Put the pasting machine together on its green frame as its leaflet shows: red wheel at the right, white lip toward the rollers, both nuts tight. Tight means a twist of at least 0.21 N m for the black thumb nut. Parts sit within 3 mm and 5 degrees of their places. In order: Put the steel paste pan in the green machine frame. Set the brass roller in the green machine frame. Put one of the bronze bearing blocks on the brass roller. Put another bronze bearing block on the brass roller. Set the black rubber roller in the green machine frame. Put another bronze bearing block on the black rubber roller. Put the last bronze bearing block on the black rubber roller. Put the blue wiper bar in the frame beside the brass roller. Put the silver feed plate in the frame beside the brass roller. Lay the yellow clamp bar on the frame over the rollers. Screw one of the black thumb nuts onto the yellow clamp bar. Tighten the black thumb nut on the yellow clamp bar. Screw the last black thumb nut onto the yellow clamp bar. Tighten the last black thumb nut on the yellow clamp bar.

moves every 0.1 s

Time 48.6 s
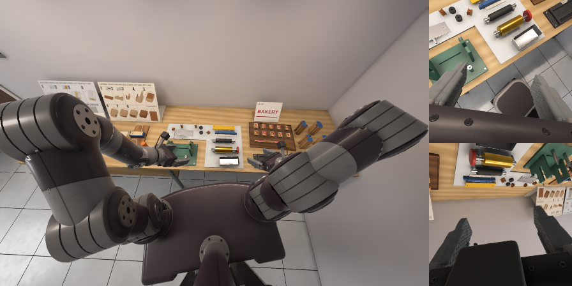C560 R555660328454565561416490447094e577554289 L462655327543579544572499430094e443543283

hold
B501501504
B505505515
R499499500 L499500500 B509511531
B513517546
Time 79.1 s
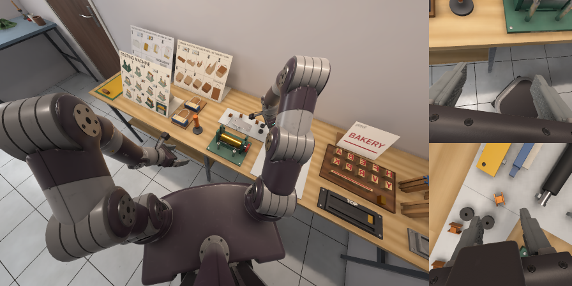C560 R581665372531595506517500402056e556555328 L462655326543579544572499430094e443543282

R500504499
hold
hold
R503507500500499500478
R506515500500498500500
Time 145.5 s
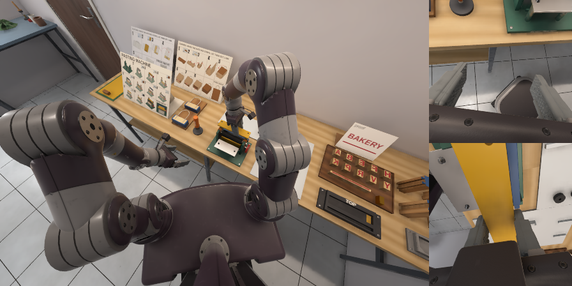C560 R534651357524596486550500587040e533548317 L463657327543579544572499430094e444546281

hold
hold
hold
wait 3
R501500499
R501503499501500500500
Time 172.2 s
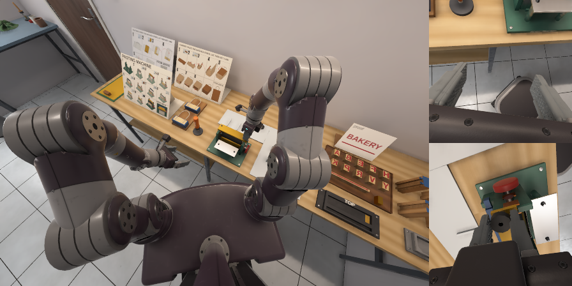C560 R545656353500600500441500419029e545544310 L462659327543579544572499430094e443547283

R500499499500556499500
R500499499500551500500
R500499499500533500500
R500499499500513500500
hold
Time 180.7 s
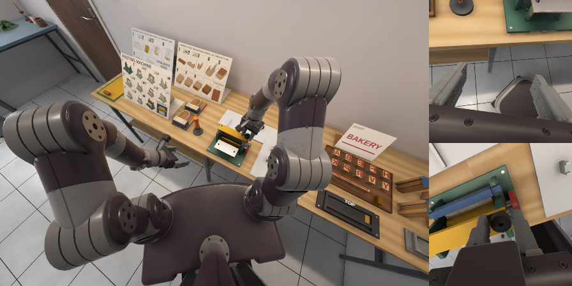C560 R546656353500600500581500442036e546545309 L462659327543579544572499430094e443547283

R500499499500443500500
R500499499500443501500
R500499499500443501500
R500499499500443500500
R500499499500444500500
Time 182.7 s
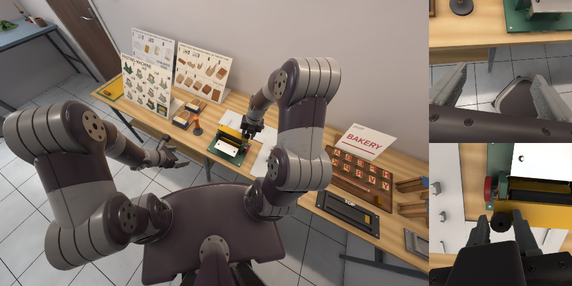C560 R545656353500600500403500524036e545545309 L462659327543579544572499430094e443547283

R500499499500508499464
R500499499500518499500
R500499499500534500500
R500499499500548500500
R500499499500554500500
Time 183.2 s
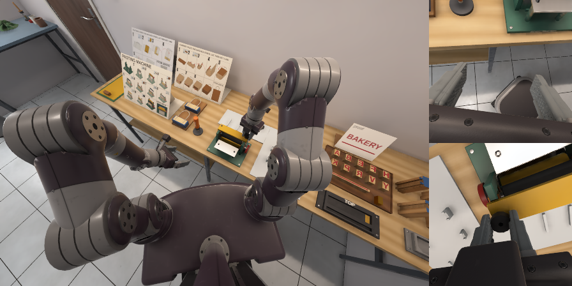C560 R545656353500600500424500564027e546545309 L463659327543579544572499430094e443547283

R500499499500555500500
R500499499500555499500
R500499499500556499500
R501499499500556499500
R500499499500556499500
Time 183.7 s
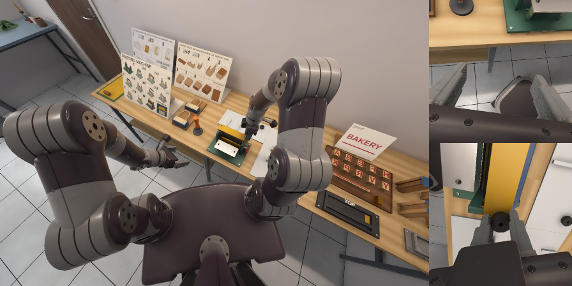C560 R546656353500600501524499597027e546545309 L463659327543579544572499430094e443547283

R500499499500556499500
R500499499500555500500
R500499499500555500500
R500499499500555500500
R500499499500556500500
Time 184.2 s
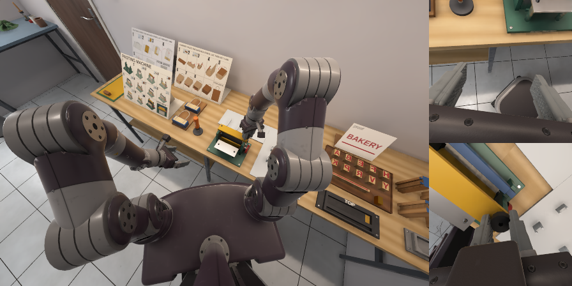C560 R545656353500600500595500532027e545545309 L463659327543579544572499430094e443547283

R500499499500556500500
R500499499500556500500
R500499499500556500500
R500499499500557500500
R500499499500488500500
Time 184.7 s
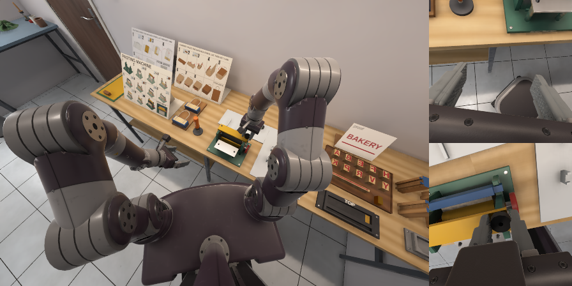C560 R545656353500600500583500444030e545545309 L462659327543579544572499430094e443547283

hold
hold
hold
hold
R500499500500501500515
hold
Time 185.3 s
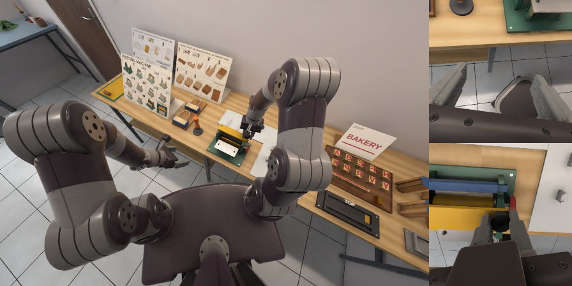C560 R545656353500600500596500473027e545545309 L463659327543579544572499430094e443547283

hold
hold
R500497499
R500488499500498500500
R502479501501496500500
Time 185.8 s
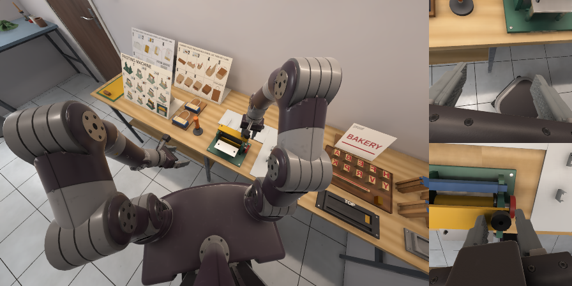C560 R545654353500600500596500473042e545544308 L462659327543579544572499430094e443547283

R508477507502489500500
R514482515503482499500
R521491522507476497500
R525500527510472496500
R526506528512469494500
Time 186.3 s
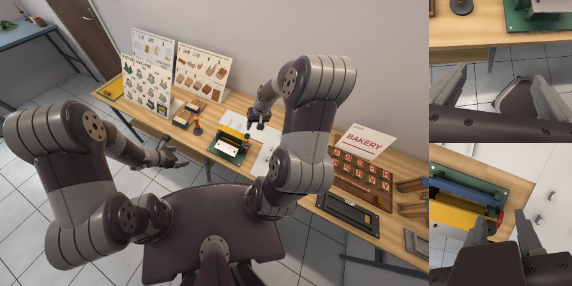C560 R552647360501600508600499502042e549543307 L463659327543579544572499430094e443547283

R525508527512468493500
R524511526510468492500
R524513526506468492500
R524515525499467493500
R524516525494467494500
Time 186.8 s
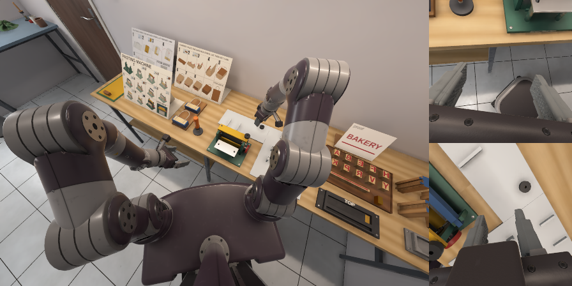C560 R566654376503597522578484561042e555549315 L462659327543579544572499430094e443547283

R522518525490468496500
R522520524488469497500
R521524523488469498500
R520527521490471499500
R515526515494476500500
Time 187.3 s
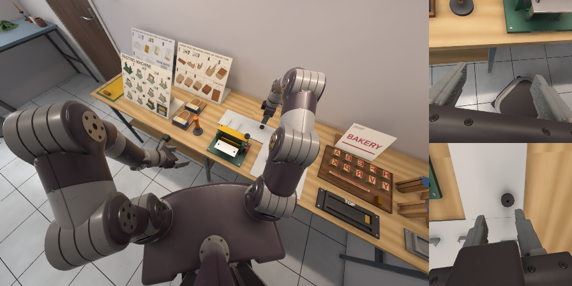C560 R577664388500600504537496593042e563567333 L462659327543579544572499430094e443547282

R509522509498483500500
R503512503500492500500
hold
R499499499501500499500
hold
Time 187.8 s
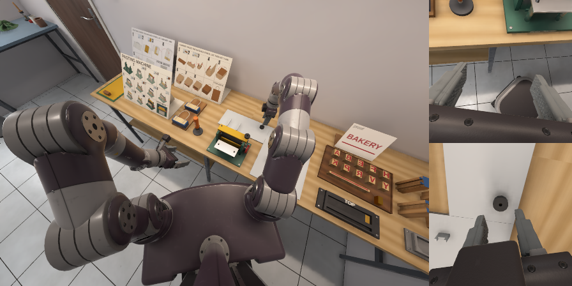C560 R580671391500600500517500599042e564574337 L462659326543579544572499430094e443547282

hold
R500508499500500500504
R500516499
R500522499
R500524499
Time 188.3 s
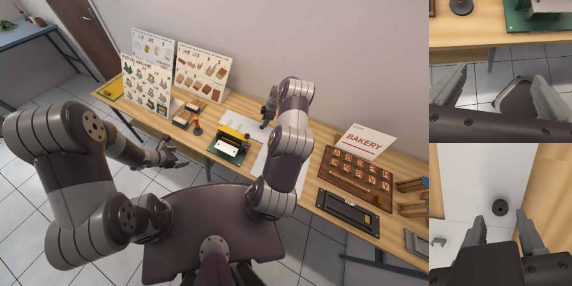C560 R580676391500600500517500599046e565578338 L462659326543579544572499430094e443547282

R500522499
R500519499
R499514499
R499510499
R499505499
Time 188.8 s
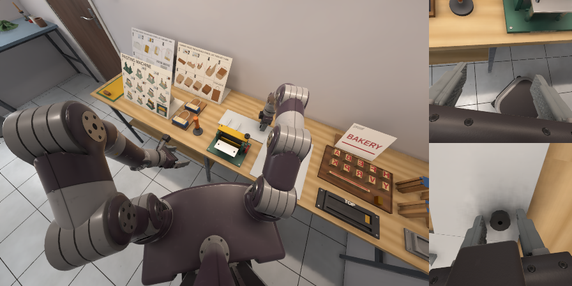C560 R580686391500600500517500599046e565584341 L462659326543579544572499430094e443547282

R500501499
hold
hold
R500498499500500500460
R500499499500500500460
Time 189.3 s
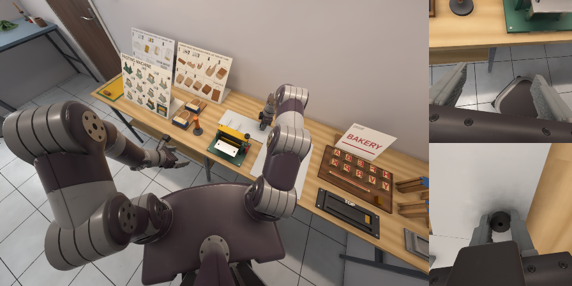C560 R580687391500600500517500599027e566585341 L462659326543579544572499430094e443547282

R499499499500500500470
hold
R499497499
R498489499500497500500
R495478498500493500500
R484468494500486500500
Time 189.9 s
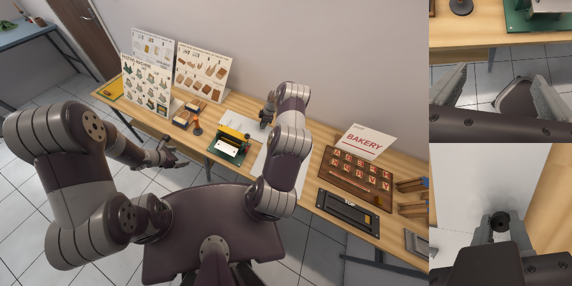C560 R579682391500600500510500599027e565581339 L462659326543579544572499430094e443547282

R472463491500478500500
R462463489500472500500
R458466487499469501500
R456469486499468501500
R455471486499467501500
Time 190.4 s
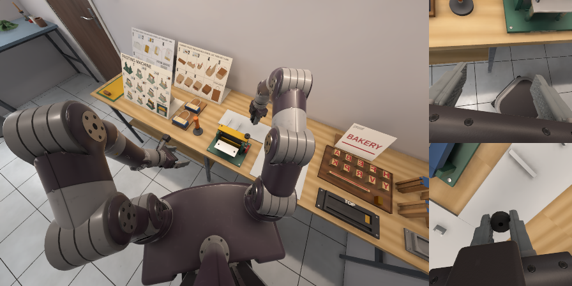C560 R558664385501600501459500591027e554564332 L463659326543579544572499430094e443547282

R455473486499466501500
R454475486500465501500
R453477486500466501500
R452478485499466500500
R451480485499467500500
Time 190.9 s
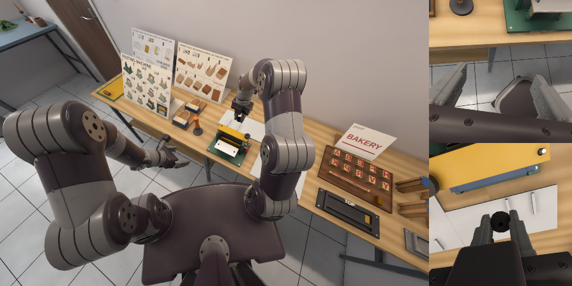C560 R534652378501600501414501551027e541554323 L463659327543579544572499430094e443547283

R450483485499468501500
R453489485499472501500
R458495487500477501500
R471504491500484501500
R484511494500490501500
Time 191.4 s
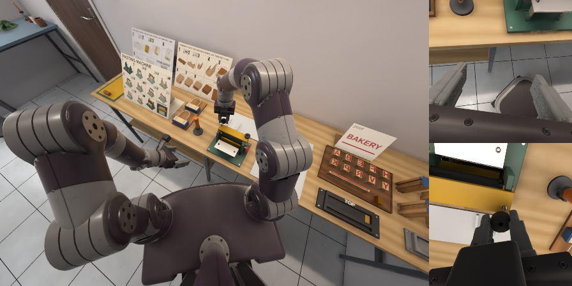C560 R514650372501600500401501512027e531551319 L463659327543579544572499430094e444547283

R493509497500495501500
hold
R500499499
R501499499500500500500
R500500499
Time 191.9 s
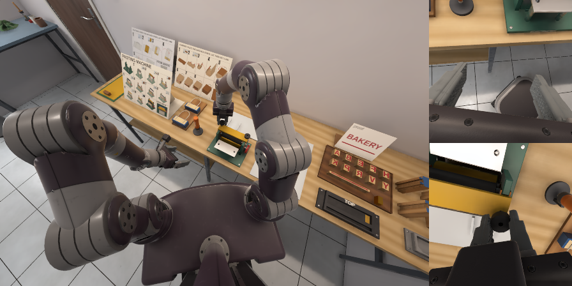C560 R513652372500600500400500509027e530552319 L463659327543579544572499430094e443547283

R500502499
R500505499
R500506499
R500505499
R500505499
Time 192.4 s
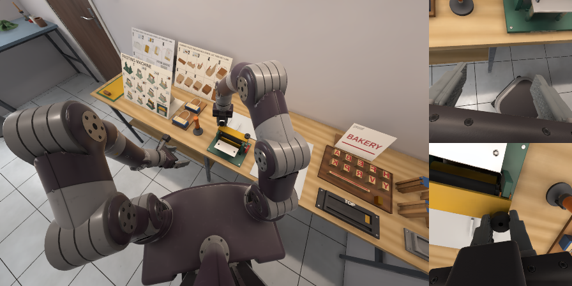C560 R513654372500600500400500509027e529553320 L463659327543579544572499430094e443547282

R500505499
hold
hold
R501502499500508500500
R501502499500518500500
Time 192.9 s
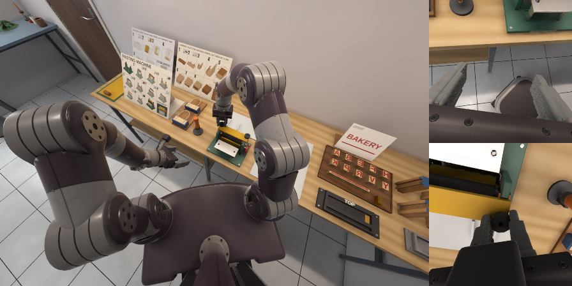C560 R513655372500600500401500513027e529554321 L463659327543579544572499430094e443547283

R501502499500533500500
R501501499500546500500
R501501499500553500500
R501501499500554499500
R501501499500554499500
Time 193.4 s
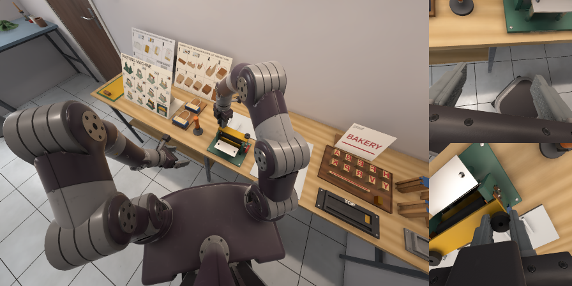C560 R513655372500600500448500585027e529554321 L463659327543579544572499430094e443547283

R501501499500554499500
R501501499500555499500
R501501500500555499500
R501501500500554499500
R501501500500554499500
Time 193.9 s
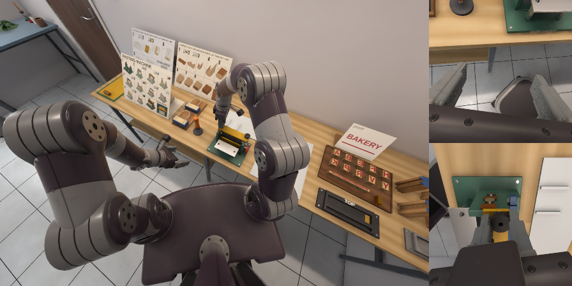C560 R513655372500600500541500591027e529554321 L463659327543579544572499430094e443547283

R501501500500554499500
R501501500501555499500
R501501500501555499500
R501501500501555499500
R501501500500554500500
